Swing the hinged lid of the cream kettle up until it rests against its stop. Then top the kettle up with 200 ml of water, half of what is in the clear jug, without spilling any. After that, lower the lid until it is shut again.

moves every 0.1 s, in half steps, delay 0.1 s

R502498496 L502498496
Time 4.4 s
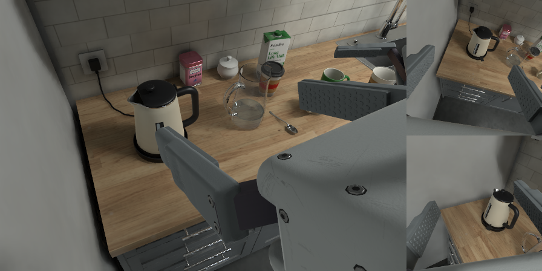C549 R559576346402514514507462592104e668612328 L507537285461550577589500545104e521513170

R492500508494500500500
R476502527484500499500
R457510548474498499500
R444518563468500496492
R436528570464502494500
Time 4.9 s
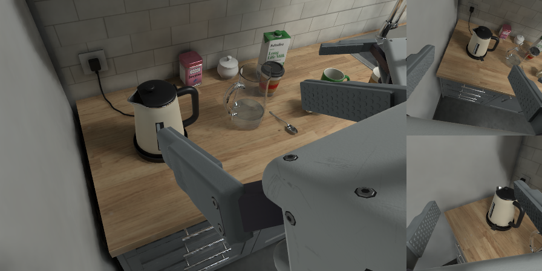C549 R551578355402518510506477597100e664608335 L507537285461550577589500545104e521513170

R432538570463504490491
R430548568465506488500e449464555
R430554564467508486493e443466555
R430562560469510484500e439470553
R431568558471512480492
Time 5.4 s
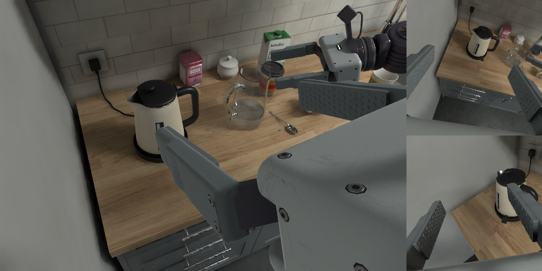C549 R533590372405531507510507599085e651599349 L507537285461550577589500545104e521513170

R431572554475514477500
R429574550477516475490
R425574546478518473500
R421568544480518473486
R416556539486520471500
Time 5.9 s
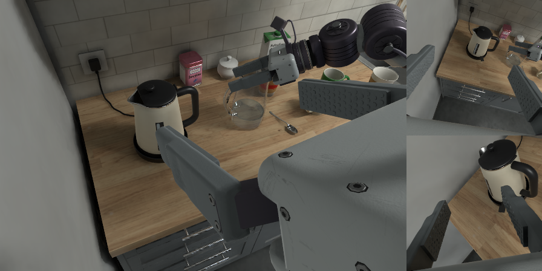C549 R514609385416553510525523594066e629591360 L507537285461551577589500545104e522513170

R408544535490522469482
R402524531496524472500
R398506526499526474484e339452511
R396496524503528474500e336448495
R398494526509530476500e335444479
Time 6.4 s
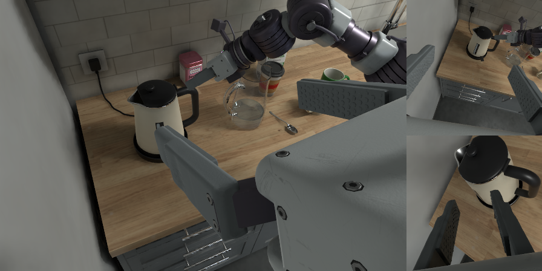C549 R489615394433571522548519585039e592581365 L506537285461551577589500545104e522513170

R410508525511530477500
R426516526513528479500
R447522523511524483500
R467522520511518487500
R483514511509512490500
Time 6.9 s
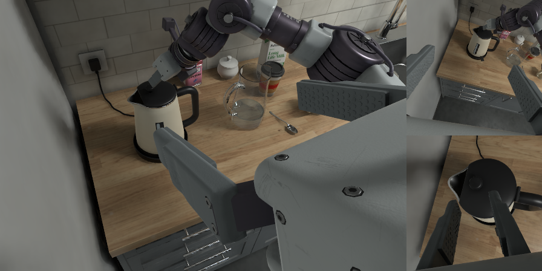C549 R472620400453579540567503574039e562574356 L506537285461551577589500545104e522512170

R496504502504506496500
hold
hold
hold
hold
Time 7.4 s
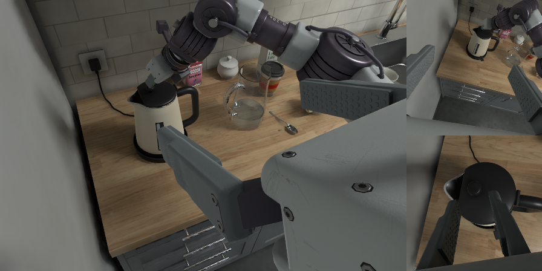C549 R471621401455579542569500572039e560573355 L507537285461551577589500545104e522512170

hold
R500496494
hold
hold
hold
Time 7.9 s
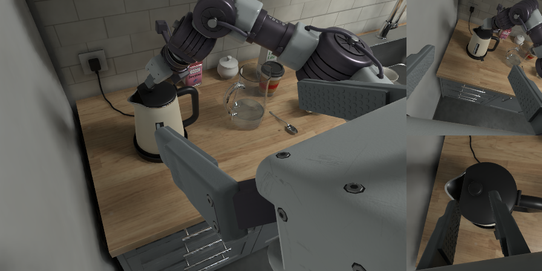C549 R471621401455579543569500572039e559573354 L507537285461551577589500545104e522512170

hold
R494514504
R485528511500498500500
R481536515
R481530515
R487526511
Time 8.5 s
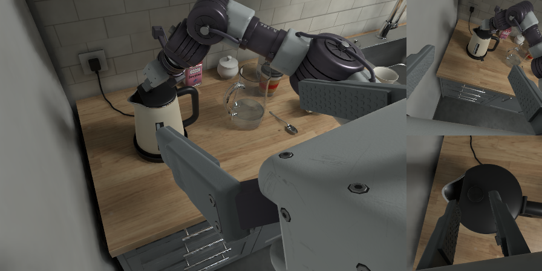C549 R467628404455579542568500573039e555576353 L507537285461551577589500545104e522512170

R489520509502498500500
R492518508
R492514506
R494508502
hold
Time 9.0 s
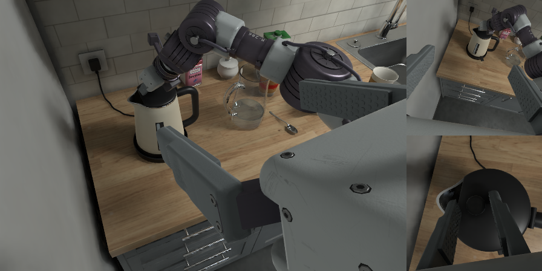C549 R464632407455579542568500574039e551579351 L507537285461551577589500545104e522512170

hold
R504496496500500502475
hold
R504498496
hold
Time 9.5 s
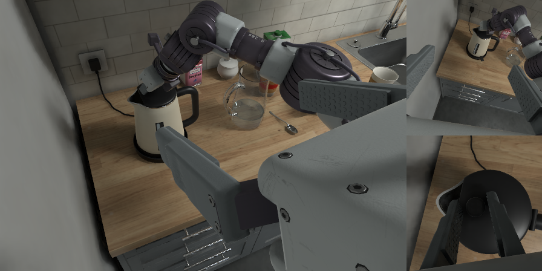C549 R464632407454579542568500574025e552579351 L507537285461551577589500545104e522512170

hold
hold
hold
R502494494498500504500
R502490494496500508500
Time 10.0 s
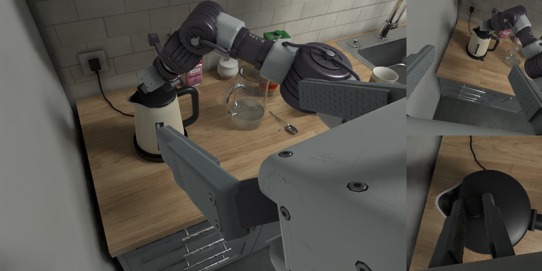C549 R464632407454578542568501573023e552579352 L507537285461551577589500545104e522512170

R502486494493500516500
R504482494491500520500
R504478494487500525500
R506478496484500527500
R508476496484500529500
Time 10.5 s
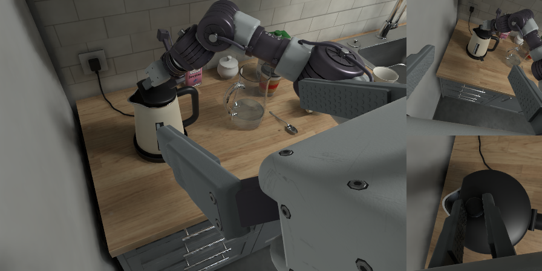C549 R465629408441573535566519572023e563582358 L507537285461551577589500545104e522513170

R508476496484498529500
R510476497484498531500
R510476499484498531500
R512476499486500531500
R514476499486500531500
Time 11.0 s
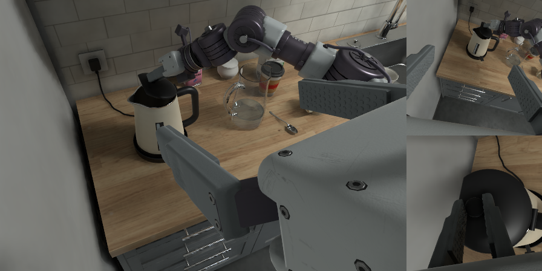C549 R467624408423559526558545569023e578589363 L507537285461551577589500545104e522513170

R514476499484498531500
R516476501484498531500
R516478501486498531500
R518478501486498531500
R518480501486498531500
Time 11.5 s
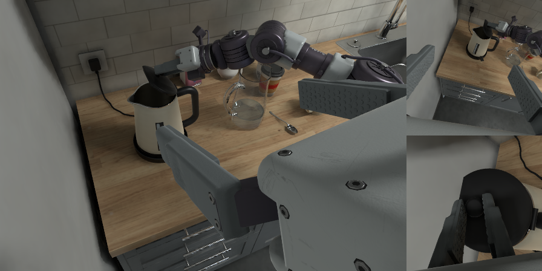C549 R471619410410539518542567562023e591596365 L507537285461551577589500545104e522513170

R518482503486498531500
R520482503486500531500
R520484503486500531500
R522484503486498531500
R522486503486498531500
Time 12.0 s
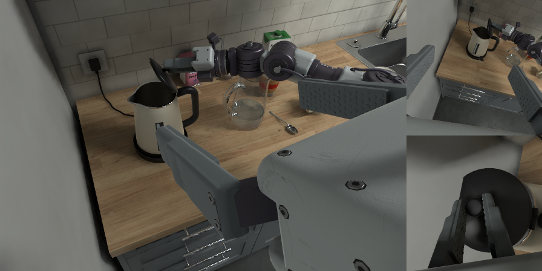C549 R476616412402517514522582552023e599602365 L507537285461551577589500545104e522513170

R520488503486498531500
R520488503488498529500
R516490503489498523500
R514492501491500520500
R512492501493500516500
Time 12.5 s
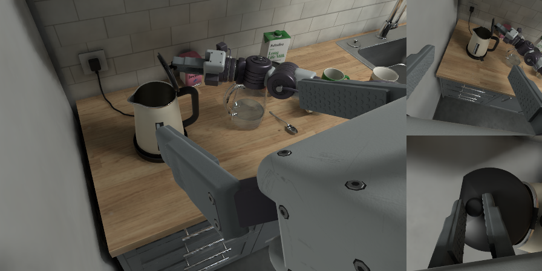C549 R480615414401496512502590543023e602608364 L507537285461551577589500545104e522513170

R510494499495500512516
hold
hold
hold
R500500498
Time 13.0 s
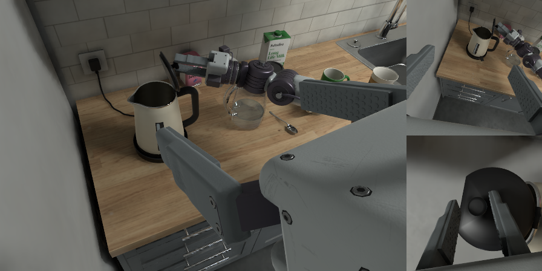C549 R481614414401491512497591541039e602610364 L507537284461550577589500545104e522513170

hold
hold
hold
hold
hold
hold
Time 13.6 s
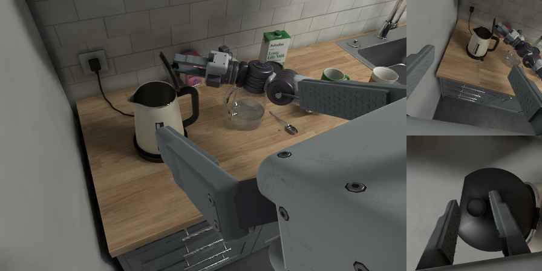C549 R481615414401491512497591541039e602610364 L507537285461551577589500545104e522513170

R502496498
hold
R502496496
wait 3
R498498496502502494500
R494500494507504488500
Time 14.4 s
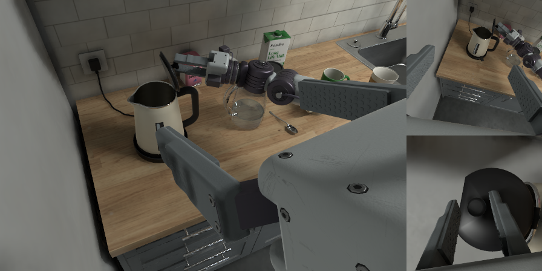C549 R481615414401493513498591542039e602610364 L507537285461551577589500545104e522513170

R494498494507504488500
R498498494505502490500
hold
R502498496
hold
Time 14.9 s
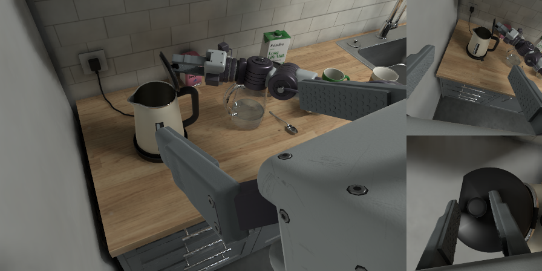C549 R480615414401499514505589545039e603607364 L507537285461551577589500545104e522513170

R500498496500500500475
hold
hold
hold
hold
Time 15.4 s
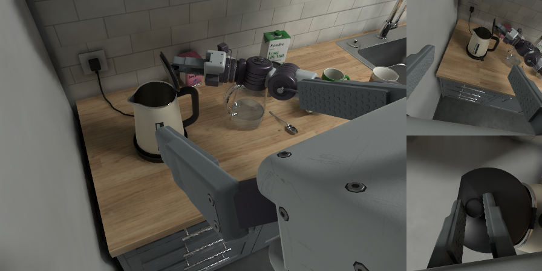C549 R480615414401499514506589545023e603607364 L507537285461551577589500545104e522513170

hold
hold
R504494496500500504500
R508494496498500508500
R510492499495500512500
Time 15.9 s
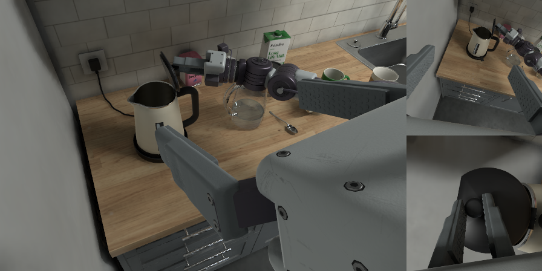C549 R480615414401497514504590544023e603608364 L507537285461551577589500545104e522513170

R510492499495498514500
R510492499495498512500
R508494496498500508500
R506494496500500506500
hold
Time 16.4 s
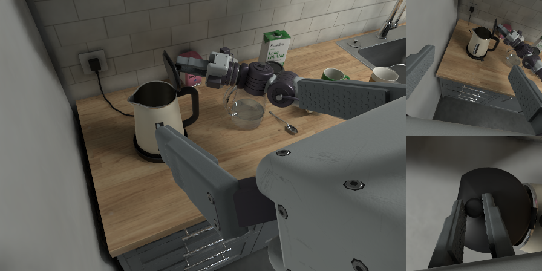C549 R482615414402490514497591541023e603611364 L506537285461551577589500545104e522513170

R504494496500500502500
hold
hold
R506494496498500504500
R508494496498500508516
R508494496498500508500
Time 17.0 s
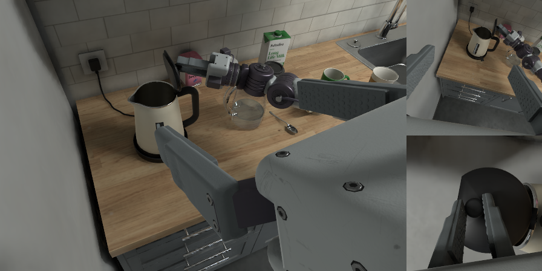C549 R482615415402488514494591540025e603612364 L507537285461551577589500545104e522513170

hold
hold
hold
R500500498
hold
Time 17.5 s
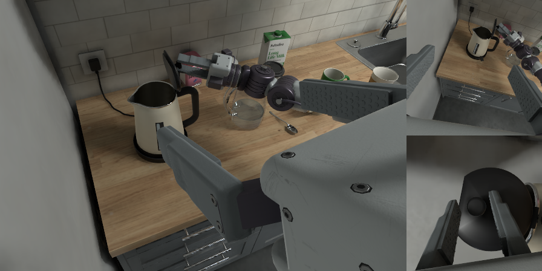C549 R483615415402486514493592539039e603612363 L507537285461551577589500545104e522513170

hold
hold
R529500492
R555504487
R577506486504504498500
R579502486510506497500
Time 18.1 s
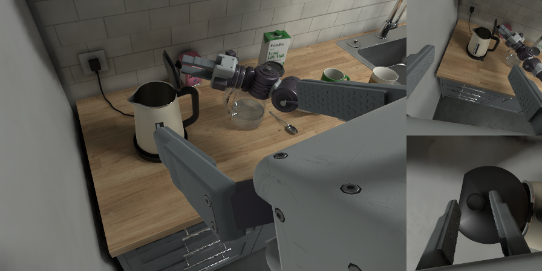C549 R490616414402486515493592540039e611609363 L506537285461551577589500545104e522513170

R571498488516512493500
R559498487523518489500
R551502487527522485500
R545506485529522484500
R543514482529520482500
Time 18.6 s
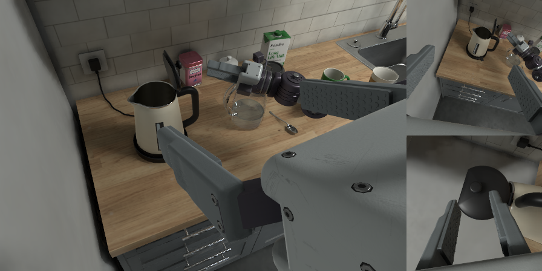C549 R506617412404491527508583555039e625596362 L507537285461551577589500545104e521513170

R543522478529520482500
R543532478527520480500
R539538478525520477500
R535544478525520477500
R533550478525518475503
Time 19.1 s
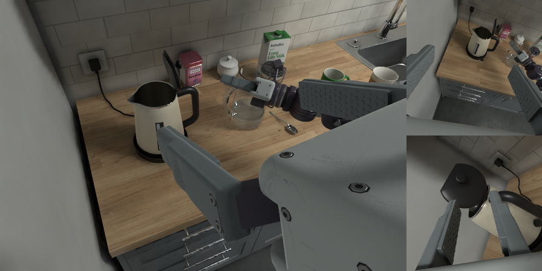C549 R516624407409500542532564569039e630589360 L507537285461551577589500545104e522513170

R531550482525516475503
R529550488525516475500
R525552491525518475500
R520550493525518475500
R518548497526518473500
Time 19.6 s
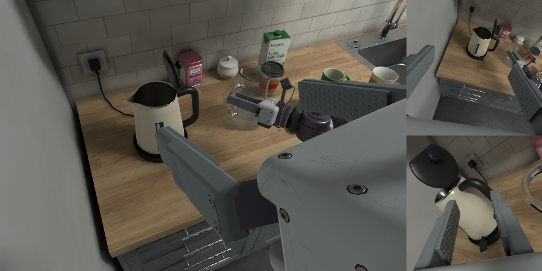C549 R523638404418507556554538575042e629592361 L507537285461551577589500545104e522513170

R516544501525516475500
R514540505525518475500
R512538509523518475500
R509536511524520473500
R509532513522520473500
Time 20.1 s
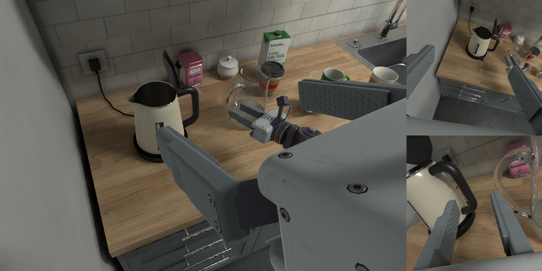C549 R526649406429511570571509570042e625603361 L507537285461551577589500545104e522513170

R507530514522522473500e472548500
R507524518520522473500
R507522516517522475500
R509520515513520477500
R507516510509516480500
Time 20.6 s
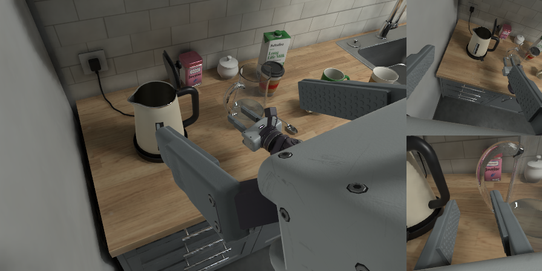C549 R528656411446513583581480555042e618615361 L507537285461551577589500545104e522513170

R506508508507512484500
R504504502504508492500
hold
R502498496
hold
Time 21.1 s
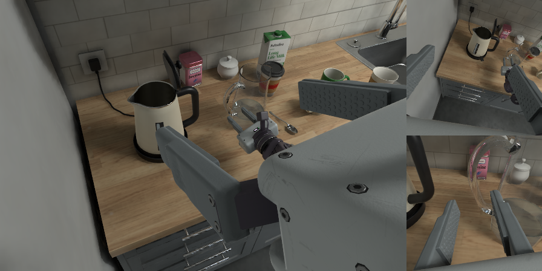C549 R529658412454513588583471548042e615618360 L507537285461551577589500545104e522513170

hold
hold
R491500516
R480504533
R475506545
R476506541500498500500
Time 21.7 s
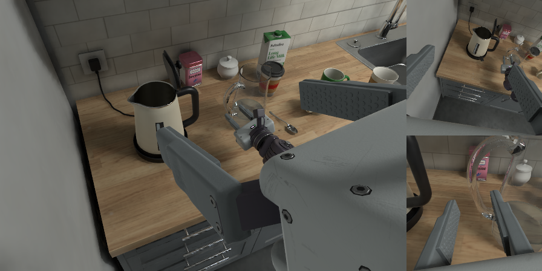C549 R526660418454513588583471548042e614619361 L507537285461551577589500545104e522513170

R480502537
R482502531
R484502529
R484502527
R487502525
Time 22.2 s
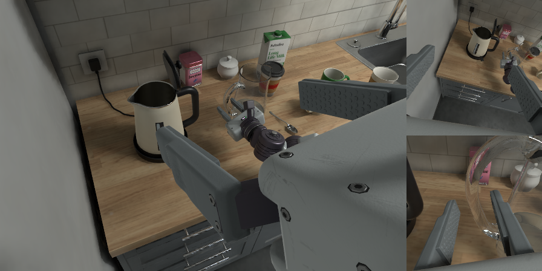C549 R521661427453513587582471549042e611620361 L507537285461551577589500545104e522513170

R487500523
R493500514
hold
hold
R502496496500500500460
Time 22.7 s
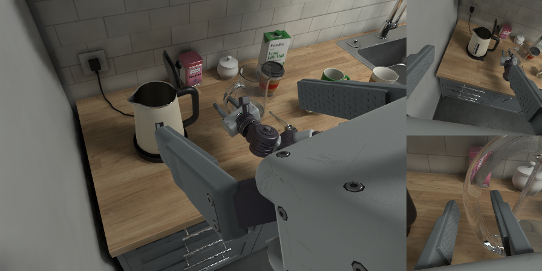C549 R519662431453513587582471549042e609621361 L507537285461551577589500545104e522513170

R500496496500500500460
R500496496500500500460
hold
hold
hold
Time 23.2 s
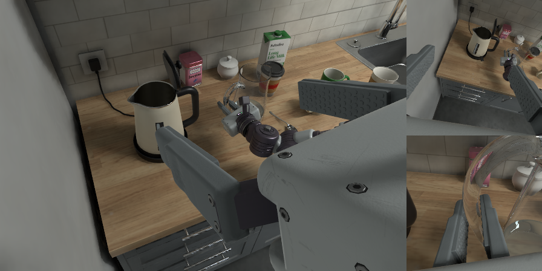C549 R519661431453513587582471549015e609620361 L507537285461551577589500545104e522513170

R500498496
hold
hold
R500492496
R500484496500500500500
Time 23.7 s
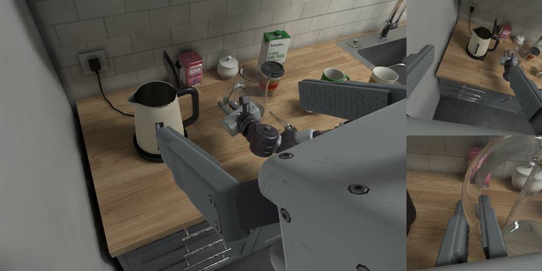C549 R519661431453513587582470549015e609620361 L507537285461551577589500545104e522513170

R500474496502500500500
R500464496502500498500
R500458496
R502452496504500494500
R504450496506500494500
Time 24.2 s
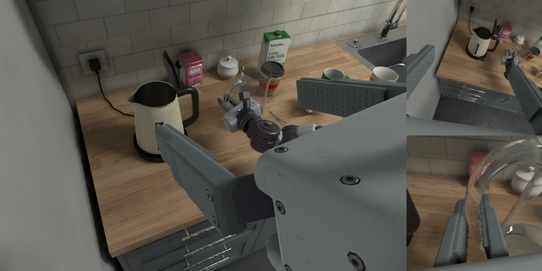C549 R519655431453514587582470549018e611616362 L507537285461551577589500545104e522513169

R502450496506500492500
R502454496507500490500
R502456496507500490500
R502458496506500492500
R504462496
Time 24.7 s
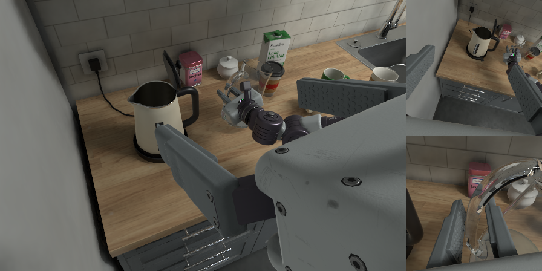C549 R518647431454514588581466548026e613611362 L506537285461551577589500545104e522513169

R504472496506500494500
R504484496506500492500 L502498492
hold
hold
R497482482
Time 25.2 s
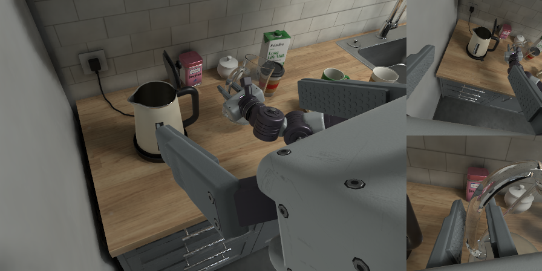C549 R519644431454513588580465548026e614610363 L507537285461551577589500545104e522513169

R494472468504498496500
R491460451
R489454443506496498500
R484448433506494498500
R480446427506492498500
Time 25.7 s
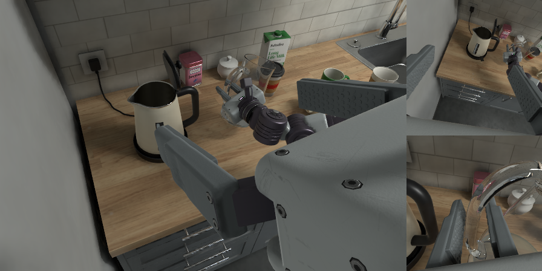C549 R516637420452512587580465549026e615609363 L507537285461551577589500545104e522513169

R473442416504490500500
R465442408502486500500
R459442402502482500500
R456442399500478502500
R451446401500478502500
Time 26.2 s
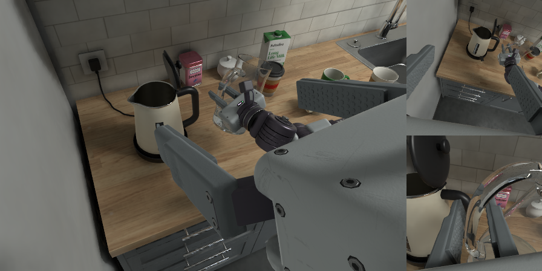C549 R508624399441511580574468559027e613609363 L506537285461551577589500545104e522513170

R448450399498476502500
R442454401498474504500e476500505
R440458400496474506500e474496505
R433464402494472506500e468496506
R429468402492472504500e462494506
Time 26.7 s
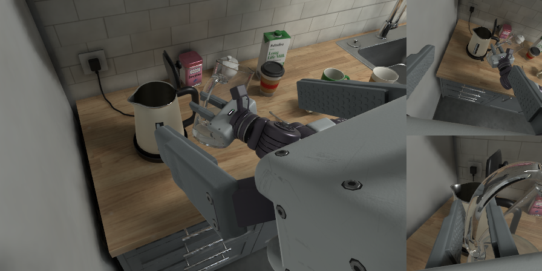C549 R493615376425512565562477575027e607609364 L506538285461551577589500545104e522513170

R425474406488470505500e448500503
R421480411486470505500e438508502
R416490421484472507500e434514500
R414494427482472507500e432516496
R414502435480472507500e438518495
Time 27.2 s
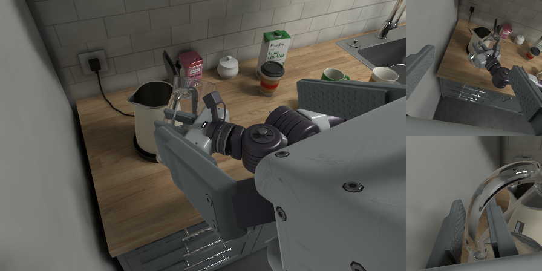C549 R472613356411515543542494590026e592611363 L506538285461551577589500545104e522513170

R415504445478474507500e440522491
R420506455476476507500e447522489
R428504466474478507500e451518487
R447492483472484506500e466508492
R466480496472490506500e478498497
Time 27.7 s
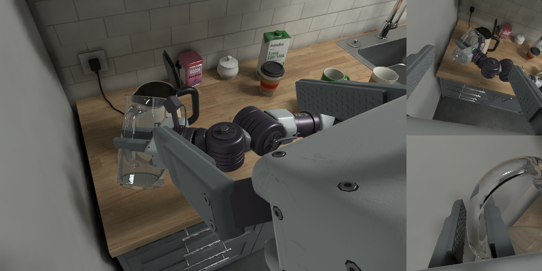C549 R453616347404517520523519595022e580616361 L506537285461551577589500545104e522512170

R487468511470496504500e492488504
R499460520470500504500e500484506
R506454528470502504500e504484506
R506458528470500504500e506482506
R506458532470500504500e508486506
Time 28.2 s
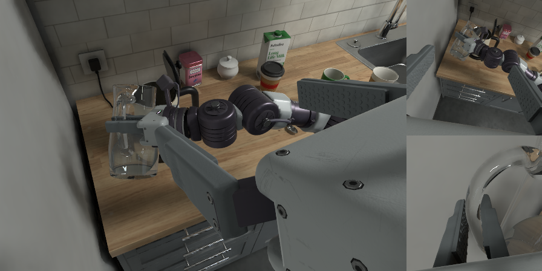C549 R451609353403518513521546586015e580612362 L507537285461551577589500545104e522512170

R506460530472500506500e512486507
R508462531472502506500e508488504
R508464531474502505500e508488504
R509466527478502505500e500490502
R509472523482500505500e504494502
